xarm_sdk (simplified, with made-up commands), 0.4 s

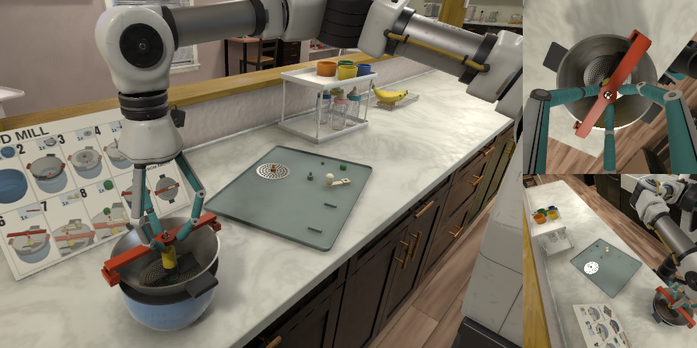R 431 248 155, -1 0 -100, -100 -3 1, 29, tips 0 -23 199, 19 10 199, -17 9 199. Base. Camera 24 437 504, 63 -61 -48, -69 -72 2
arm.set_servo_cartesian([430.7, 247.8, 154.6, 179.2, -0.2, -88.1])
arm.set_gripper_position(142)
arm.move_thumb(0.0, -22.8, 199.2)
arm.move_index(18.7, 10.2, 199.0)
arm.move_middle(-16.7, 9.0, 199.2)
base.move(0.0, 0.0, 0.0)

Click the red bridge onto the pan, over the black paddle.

arm.set_servo_cartesian([431.4, 247.9, 139.3, 179.3, -0.2, -88.1])
arm.set_gripper_position(68)
arm.move_thumb(0.0, -11.9, 196.3)
arm.move_index(15.3, 3.9, 197.7)
arm.move_middle(-13.0, 1.9, 197.2)
base.move(0.0, -0.2, 0.0)
